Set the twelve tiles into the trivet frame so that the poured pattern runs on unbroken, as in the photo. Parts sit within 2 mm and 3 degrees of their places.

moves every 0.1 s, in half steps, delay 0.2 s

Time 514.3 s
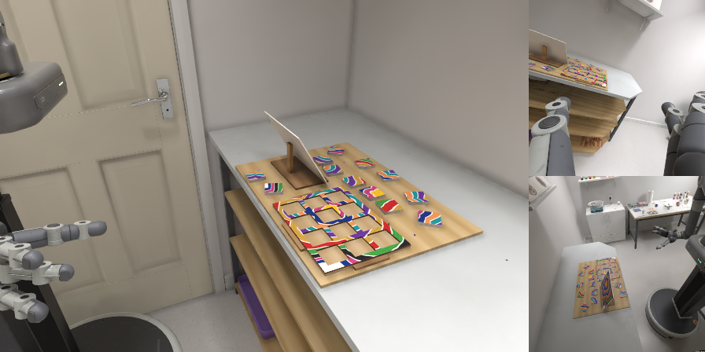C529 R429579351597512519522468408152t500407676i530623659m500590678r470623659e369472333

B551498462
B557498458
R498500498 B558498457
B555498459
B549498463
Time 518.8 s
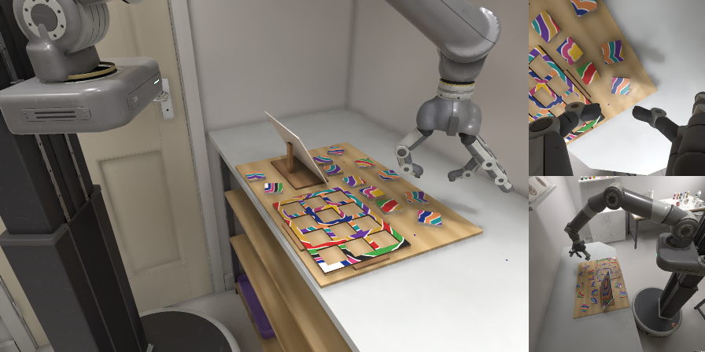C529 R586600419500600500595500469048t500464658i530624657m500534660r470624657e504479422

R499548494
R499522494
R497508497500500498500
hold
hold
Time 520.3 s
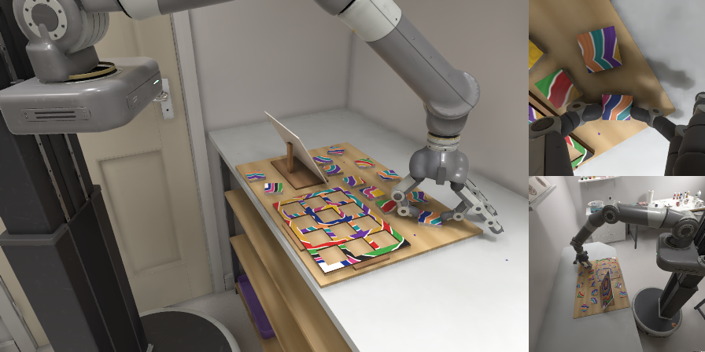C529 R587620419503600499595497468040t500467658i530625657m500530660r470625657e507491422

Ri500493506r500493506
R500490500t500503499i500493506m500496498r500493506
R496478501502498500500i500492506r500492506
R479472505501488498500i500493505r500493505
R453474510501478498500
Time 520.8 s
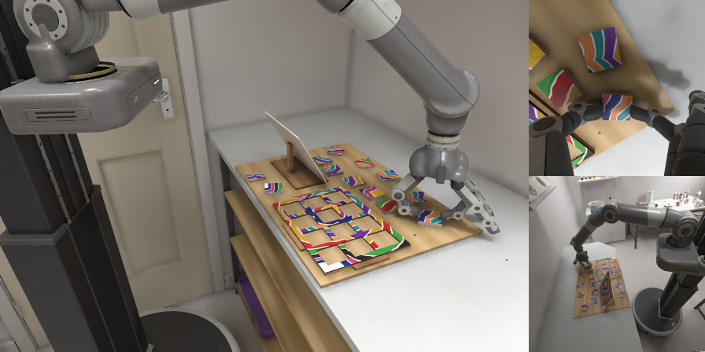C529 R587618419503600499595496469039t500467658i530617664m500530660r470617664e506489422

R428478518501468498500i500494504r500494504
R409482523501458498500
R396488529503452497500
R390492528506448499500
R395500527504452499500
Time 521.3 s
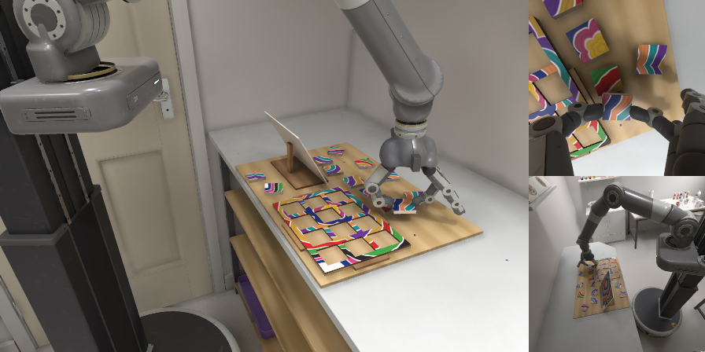C529 R567613424507600503600493502039t500467658i530609669m500530660r470609669e499467419

R411508523504458499500
R437514518504470501500
R465512509502484501500
R484512504500494502500
R496512501
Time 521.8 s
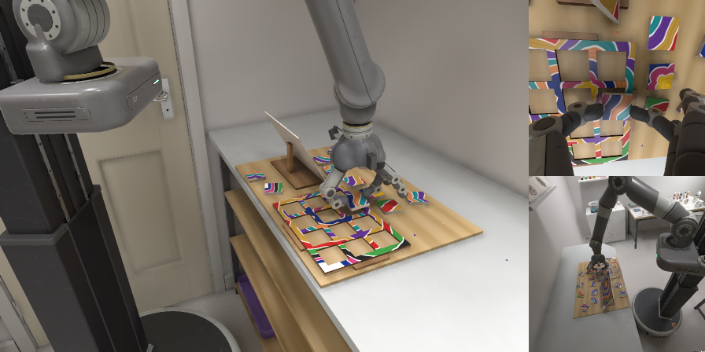C529 R546615430507599508593490535039t500467658i530608669m500530660r470608669e494459413

R500508500500500502500
hold
hold
hold
R500506500
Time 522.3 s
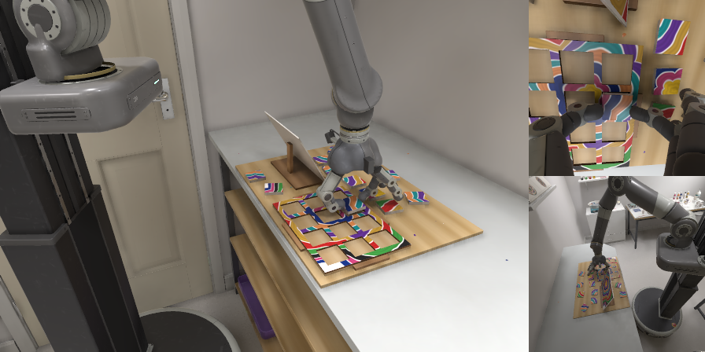C529 R545616430506599508593491536039t500467658i530608669m500530660r470608669e495461413

R500510500
R500508498498500500500i500501499m500497499r500501499
R497504497i500502499r500502499
R498502499492500502500i500503498r500503498
R500504498488500503500t500502499m500498499
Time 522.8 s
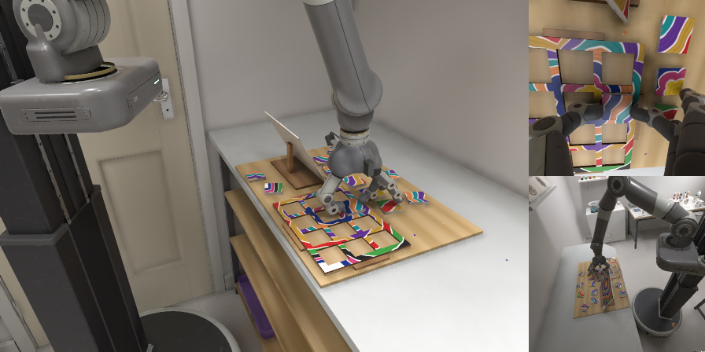C529 R545618429506600508593492536039t500467658i530609669m500530660r470609669e496462414

R500502502490500501500t500501500i500499500m500499500r500499500
R500500502t500499500i500498501m500501500r500498501
R500498500500500500500t500497500m500502500
hold
Ri500507496r500507496
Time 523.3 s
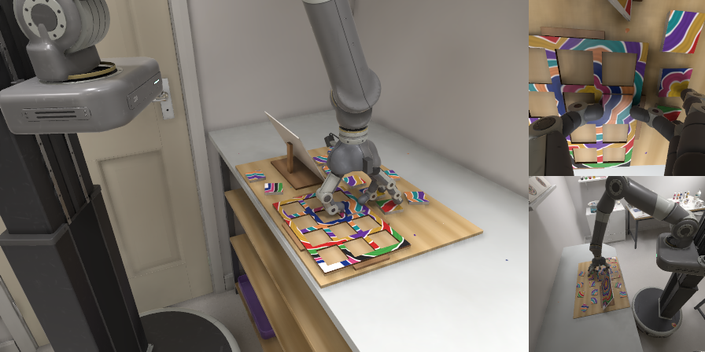C529 R545618429505600502593495536041t500467658i530609668m500531660r470609668e496462421

Rt500499500i500511493r500511493
Ri500511492r500511492
Ri500507494r500507494
R500496500i500505496r500505496
R500488500i500505496r500505496
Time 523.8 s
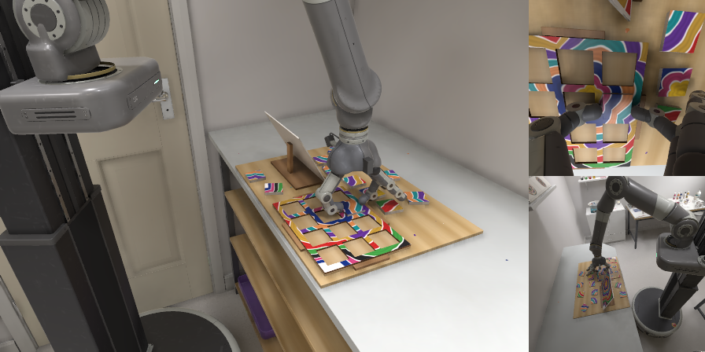C529 R545618429505600502593495536044t500465658i530620661m500532660r470620661e496462420

R506482509t500498500m500502500
R520480524500504500500
R539482548500508500500
R557484570500510500500i500502498r500502498
R566488582499512502500
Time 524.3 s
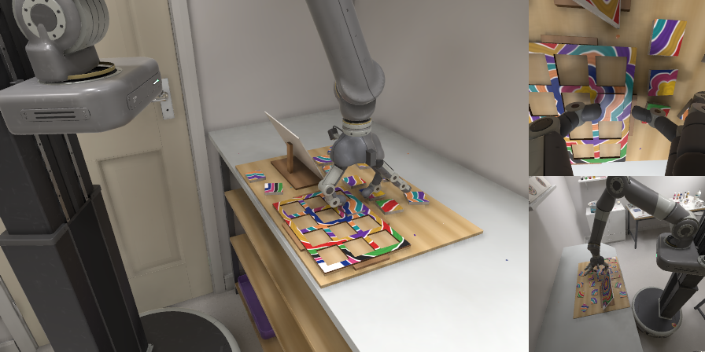C529 R550614435505600502594495533047t500464658i530623659m500534660r470623659e496461424

R571490585499512502500
R571496585500512500500
R569502586500512500500i500503497r500503497
R563510579500512500500
R557516568500510498500
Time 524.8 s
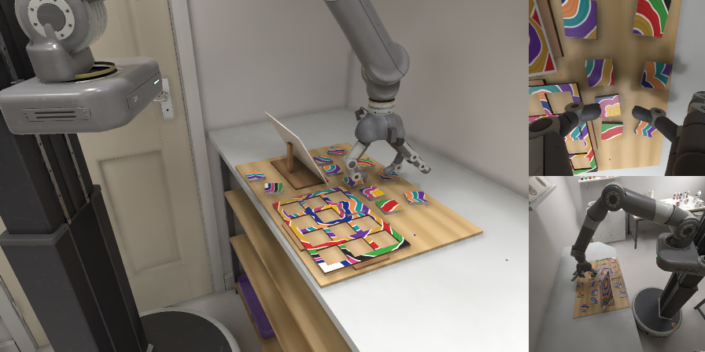C529 R569612458503600501598497522047t500463658i530623659m500534660r470623659e500473440

R543516549501508498500
R526512529
R511506512
hold
R500500500
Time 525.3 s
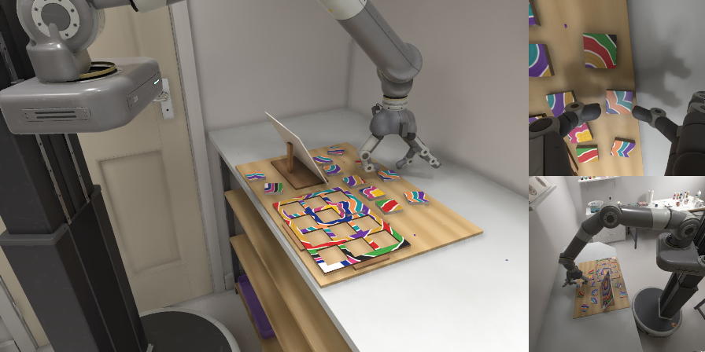C529 R579616470503600500599497516048t500463658i530622659m500534660r470622659e502485447

hold
hold
R501512498500502500500
R503524497
R501526498
R502516500t500504500i500502498m500497500r500502498
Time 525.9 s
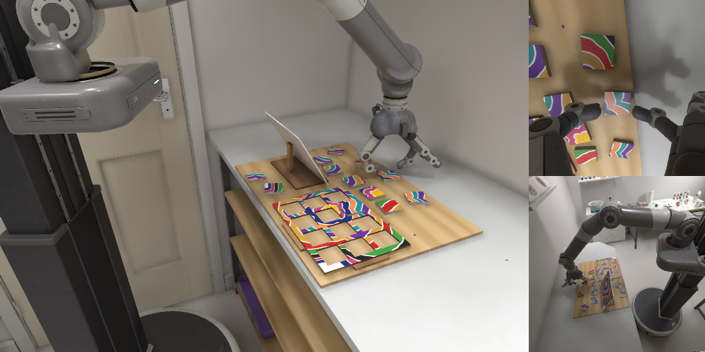C529 R579617470503600501599497515048t500463658i530622659m500534660r470622659e503488447

R500508498m500496500
Rm500495500
Rt500505500m500495500r500503497
Rt500502499m500498499r500503497
Rt500503499i500499500m500497498r500499500
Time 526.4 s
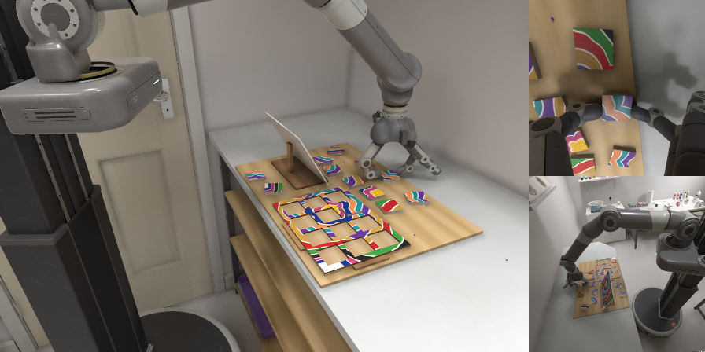C529 R579621470504600501599496515041t500466658i530621660m500531661r470621660e503489447

R500500500i500497502r500498502
R500490500t500503499i500497502m500496499r500497502
R496478499i500499500r500499501
R478472487500496500500i500502499
R458474472501492498500r500501499
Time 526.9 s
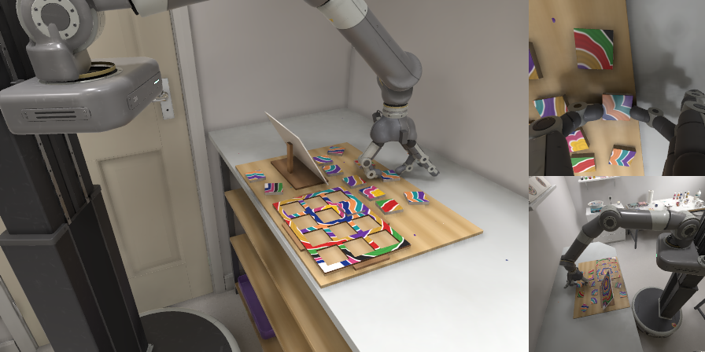C529 R579619470504600501599496515040t500467658i530613667m500530660r470615665e503487447

R433478455503490497500
R413480444504488499500
R401484436504484499500i500499500r500498501
R394492434504484499500r500497502
R401502436504486501500i500498501r500496503
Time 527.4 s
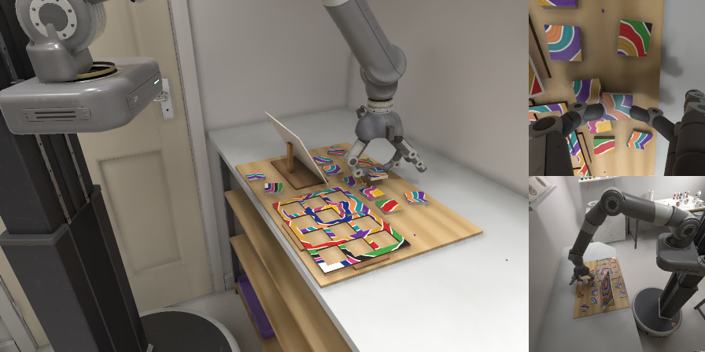C529 R563613459506600503597493524039t500468658i530616665m500530660r470615665e497466437

R414510446504486501500i500495503r500496503
R440514460502490501500i500494504r500497502
R465512478502496501500
R485512491500498502500
R497512497
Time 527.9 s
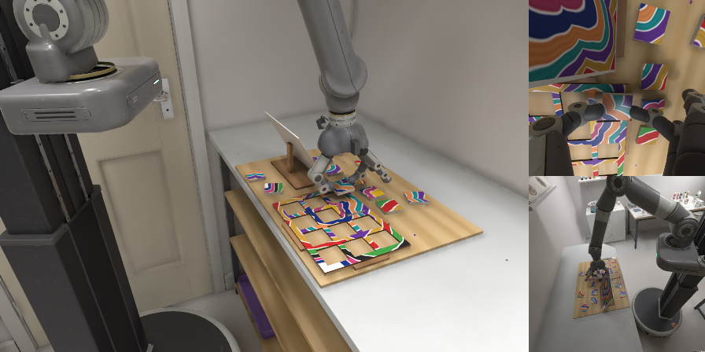C529 R541614445507599508593491536039t500468658i530609668m500530660r470610669e494457425

R500508500
hold
hold
R501504498499502504500
R503510497498502507500i500501500m500497499r500499500
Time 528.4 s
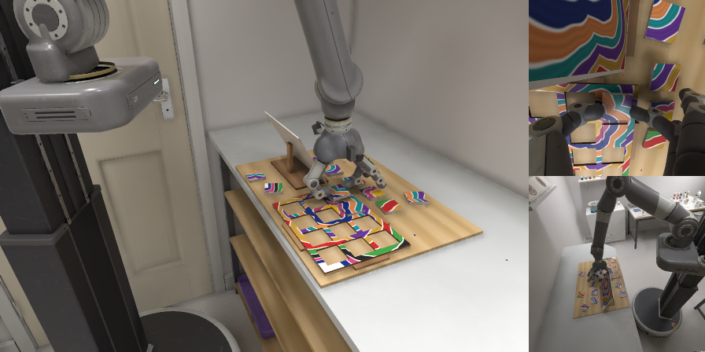C529 R539616444506600508593491536039t500468658i530608670m500530660r470609669e495458425

R501508496i500502499r500500499
R499504496499500502500i500502498r500502499
R497502497492500502500t500502499i500502498m500498499r500503498
R498504500488500501500
Rt500501500i500501500m500499500r500499501
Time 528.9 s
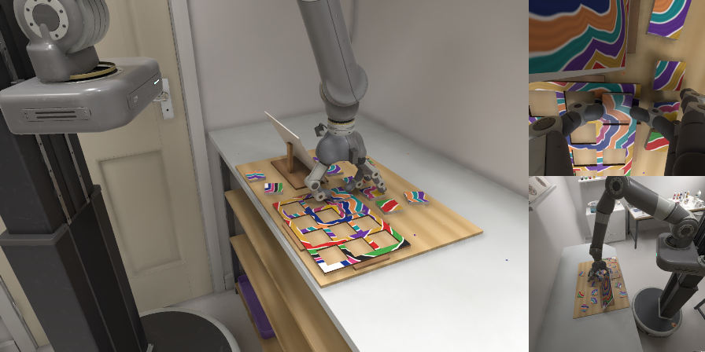C529 R540618443502600506593496535039t500468658i530609669m500530660r470610668e496461427

R500500502496500501500t500499500i500499501m500501500r500498501
Rt500497500m500502500
Rr500500499
Ri500499501r500499500
Rr500499501
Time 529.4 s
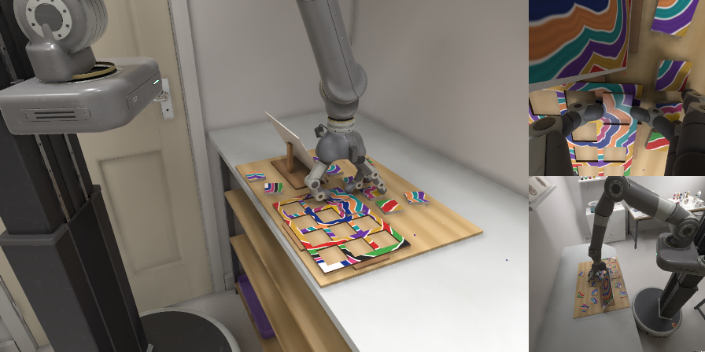C529 R540618443502600500593498536042t500467658i530610668m500532660r470609668e495461432

Rr500499501
R500492500
R503484503t500498500i500499501m500502500
R527480516504500501500i500504497r500504497
R554480534511500503500i500509493r500510493
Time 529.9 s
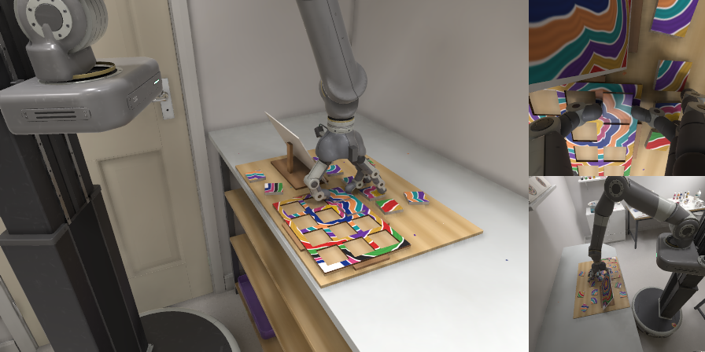C529 R540617444502600500593498536044t500465658i530610669m500533660r470609668e495460432

R564488564516500504500i500510492r500511492
R558498590517500504500i500510492r500509493
R537506579513500503500i500507494r500507495
R516512546509500502500i500505496r500505496
R503510518
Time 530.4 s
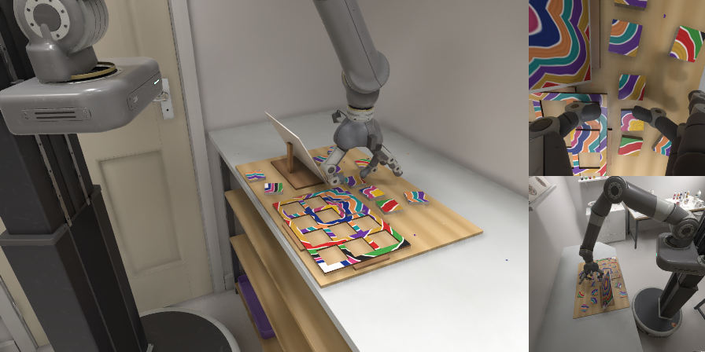C529 R553614460499599512593497535048t500464658i530621660m500534661r470620660e499467430

hold
Rr500503497
hold
R500500500
R502510500
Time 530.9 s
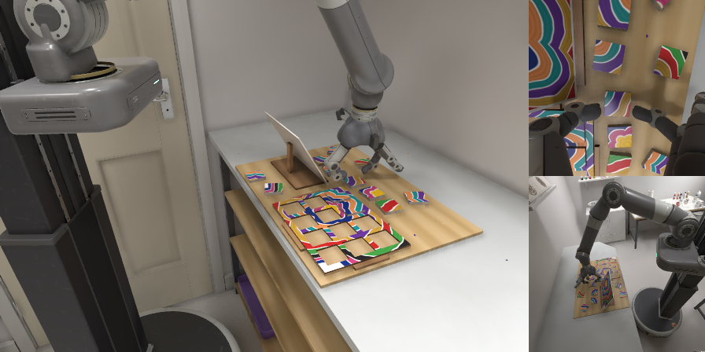C529 R554616464498599514593497535048t500464658i530624657m500534661r470621660e500469430

R502520501500502498500
R502522501
R500518500t500503500m500497499r500503497
R500510498t500504500m500495499
Rm500495500
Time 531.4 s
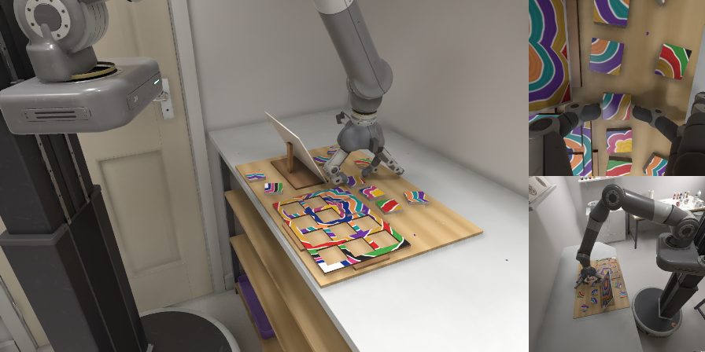C529 R554620464499599514594496534048t500464658i530624657m500534661r470622660e501472430

Rt500504500m500495500
Rt500502500m500499500
Rt500503499i500497502m500497499r500501499
Ri500495504r500498501
R500490500t500503499i500493506r500497502
R500478498500502500500i500492506r500498502
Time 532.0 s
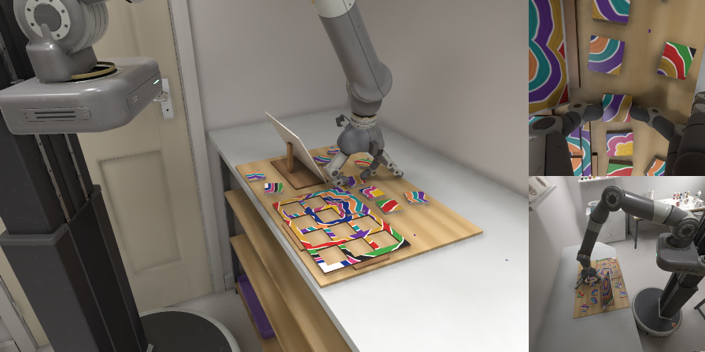C529 R554620464499599514594496534040t500467658i530622659m500530660r470620661e501472430

R503474479500514500500i500492506
R503478456500528500500r500502498
R493480425500548498500i500495504
R474480399500566498500
R456482392498574499500
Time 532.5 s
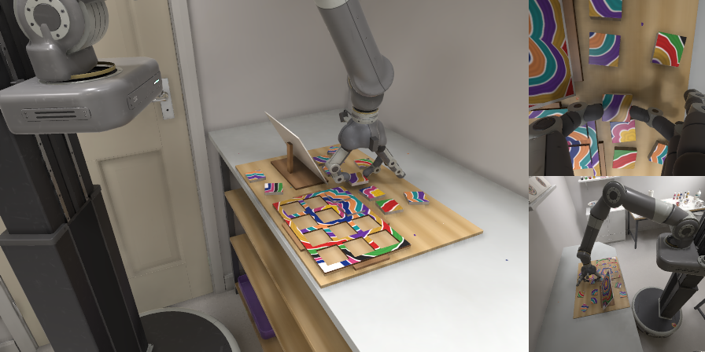C529 R555615457502599514598496519039t500467658i530613667m500530660r470613667e498465427

R444486395498576499500i500501499
R437492400498574499500
R432496402496574499500
R428502405496576501500i500499500r500505496
R427508409496574501500
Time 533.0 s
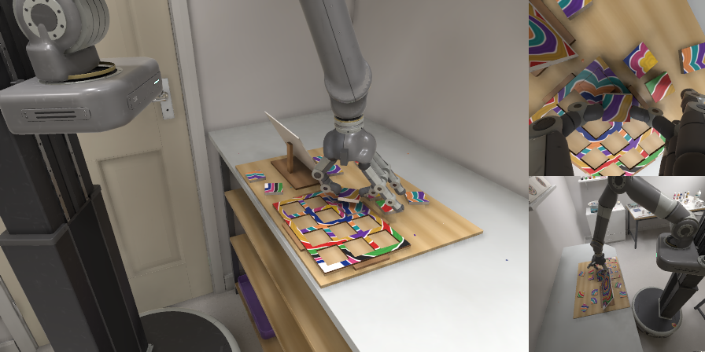C529 R541611428512599507587493450039t500467658i530611668m500530660r470610669e491452420

R434512420496566501500i500497502
R446514433496554501500
R464514456497536503500
R480510476499520502500
R492508492
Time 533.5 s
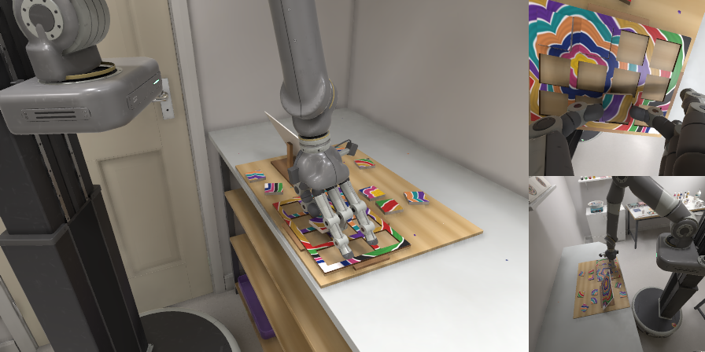C529 R524614406513599497542492409039t500467658i530609669m500530660r470610669e489451415

R498510499
R502508501498500500500
R502502501
hold
hold
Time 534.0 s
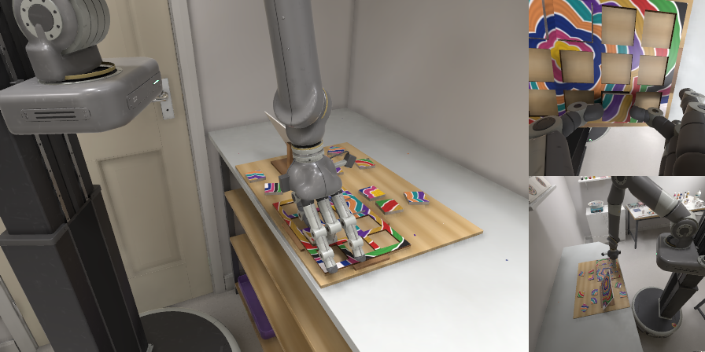C529 R522616404512599495536491407039t500467658i530608670m500530660r470610669e490452415

R498504499500498500500
R498510500500498502500r500506496
R499508502500498502500i500501499
R501502504i500503498m500497499r500507495
R499502504505500497500r500505496
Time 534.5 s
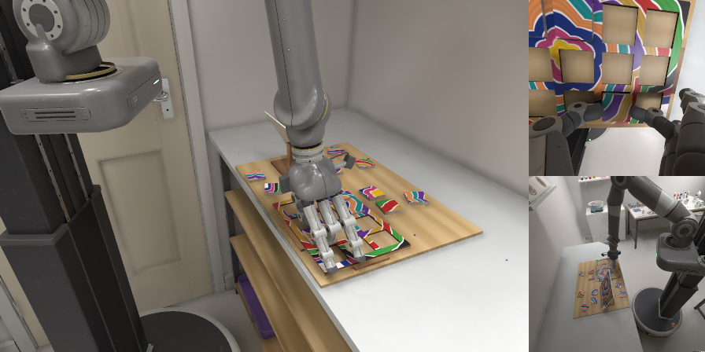C529 R522618404511599495537492407039t500467658i530608670m500530660r470611668e491453415

R500504500511500493500t500502499m500498499r500503498
R499502496509500494500t500501500i500499500m500499500r500499501
Rt500499500i500498501m500501500r500498502
Rt500497500m500502500
hold
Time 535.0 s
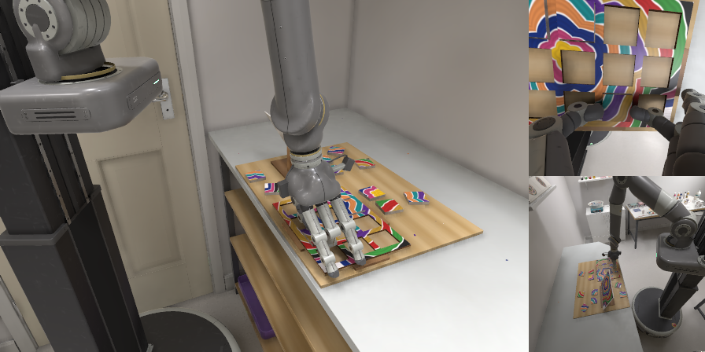C529 R522618404514599500537495407040t500468658i530610668m500530660r470615665e489454405

Ri500501500m500502500r500501499
Ri500508495r500506495
R500500500i500511492r500509493
Ri500511491r500509493
Ri500508493r500506495
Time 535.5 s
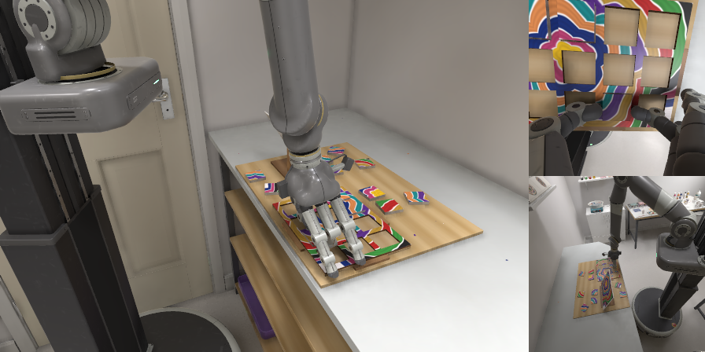C529 R522618404514599500537495407044t500465658i530613666m500533661r470616664e489454405

Ri500505495r500503497
R500498500i500503497
R500492500r500503497
R503484503t500498500m500502500
R514480523500502502500i500501500
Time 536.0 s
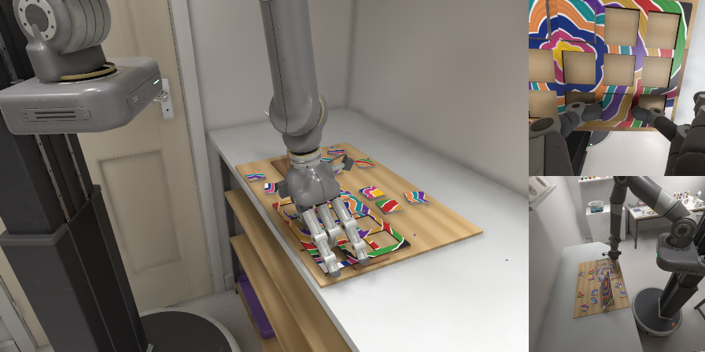C529 R522618404514599500537495407045t500465658i530623657m500533661r470621660e489453405

R526482547499506504500
R543486572499508504500r500504496e509498601
R555486587499508504500e508506605
R559488594498510507500e505512610
R566488607498512509500r500503497e503522617
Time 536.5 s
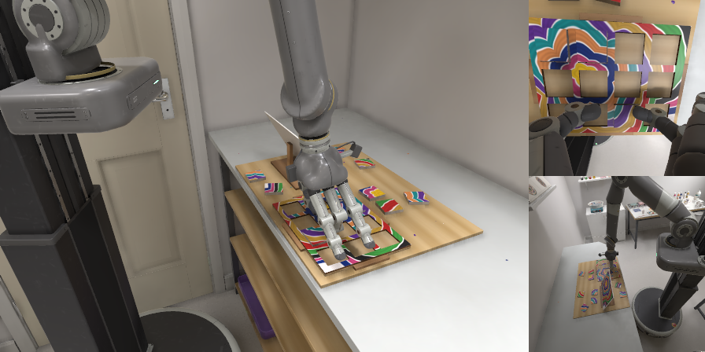C529 R529613416512599500533496406048t500463658i530625657m500535661r470622659e490451424

R571492618498512509500e501532617
R572494622498512507500r500503497e499542610
R572498620498512507500e500552597
R570502620500510506500
R567506623499506504500r500503497
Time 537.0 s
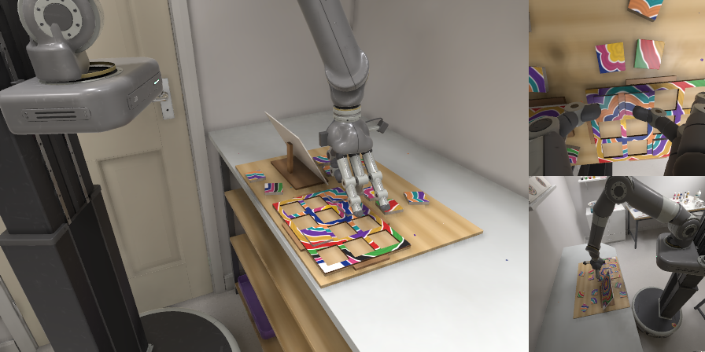C529 R548611447504600497522497402048t500463658i530625657m500535661r470621660e490461454

R561512625500504502500
R553514619
R541516603r500503497
R528514579
R514510548r500503497
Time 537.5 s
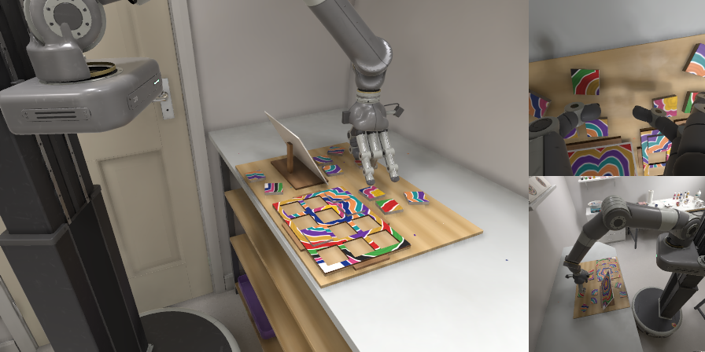C529 R564614480500600496517497402048t500463658i530625657m500535661r470620661e491481471

R506504523r500503497
Rr500506494
R500500500
R500500500500500500500
hold
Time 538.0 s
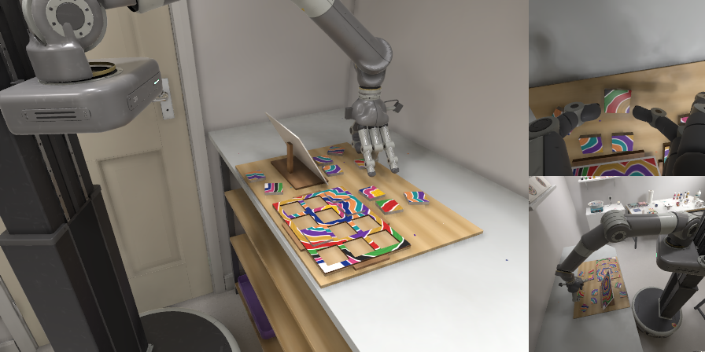C529 R567615490501600497517497402048t500463658i530625657m500535661r470618662e491486474

hold
R503512497
R505524497
R501526498
R500518500t500504500m500496500
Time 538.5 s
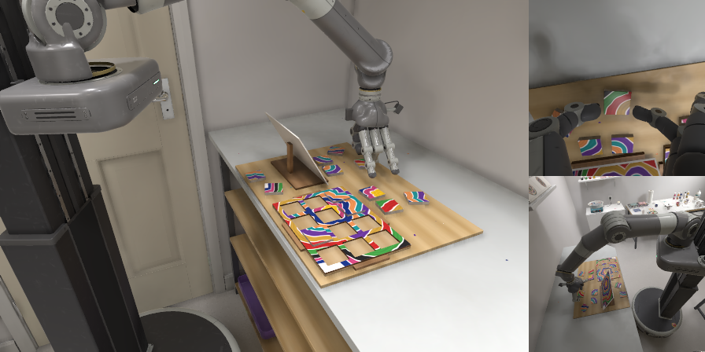C529 R568618490500600497517497402048t500463658i530625657m500535661r470619662e492488474

R500508500m500495500
Rt500504500
Rt500503500m500494500
Rt500502499m500498499
Rt500503499i500497502m500496498r500503498
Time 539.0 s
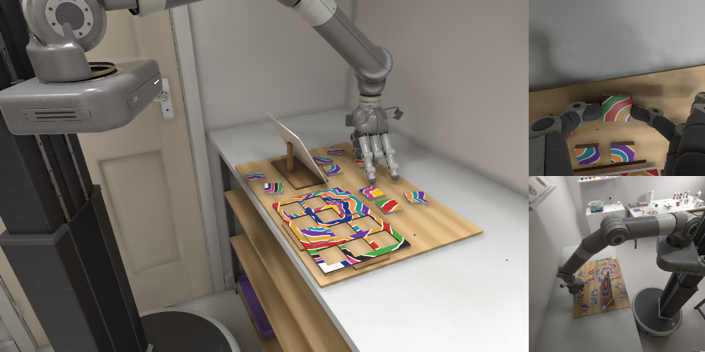C529 R568621490501600497517497402041t500467658i530625657m500530661r470619662e492490474

Ri500495505m500497498r500501500
R500488500t500504499i500494505m500497499r500498501
R499476496500496500500i500492506r500496503
R496476483500482500500i500492506r500497502
R488484462500462500500i500494505
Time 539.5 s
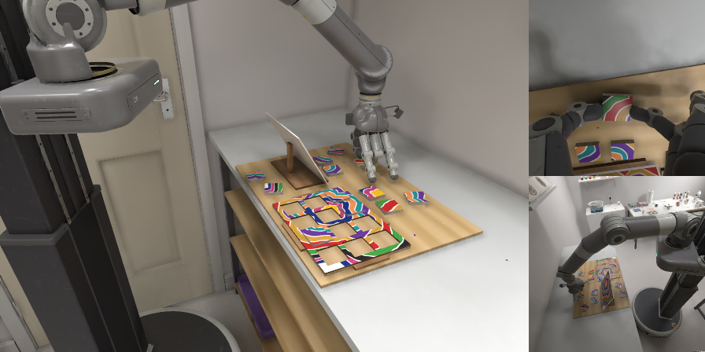C529 R568618490501600497518497402039t500467658i530618663m500530660r470615665e492488473

R482486437500438498500t500503499i500494504m500496498
R477484417500418498500i500497502r500504497
R473484410500410500500i500501499r500504497
R474486407500408500500i500499500
R475490409500408498500
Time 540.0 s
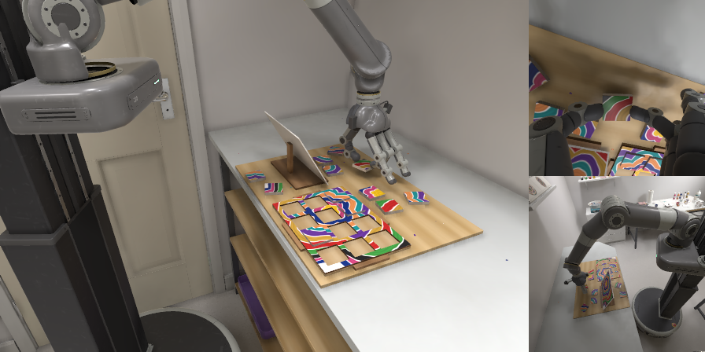C529 R563614472504600498573495431039t500468658i530610668m500530660r470612668e494473460

R474490407500408498500
R474492407502408500500
R476494407502408501500
R476496407502408501500
R474498407502408500500
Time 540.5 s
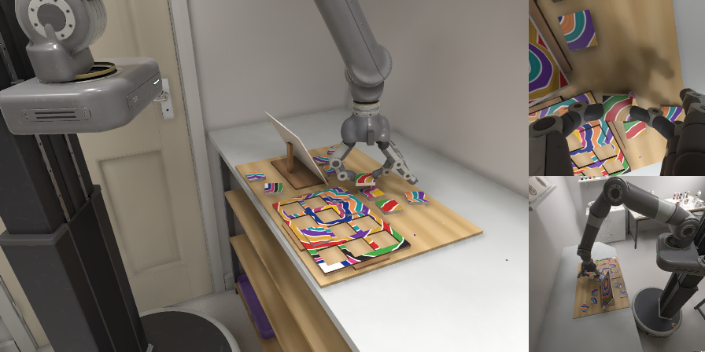C529 R556611446506600503599494514039t500468658i530609669m500530660r470612667e496462431

R474500407502408500500
R476502407502408501500
R477506409502410501500
R478508413502412501500
R476510415500412502500
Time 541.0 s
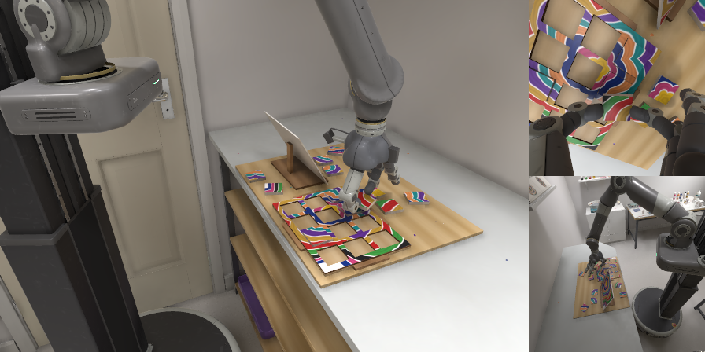C529 R549612421501600508551492586039t500468658i530609669m500530660r470612667e493463399

R478510415500414502500
R478510421502420501500
R483508432502430501500
R488506453500452502500
R494504475498474500500
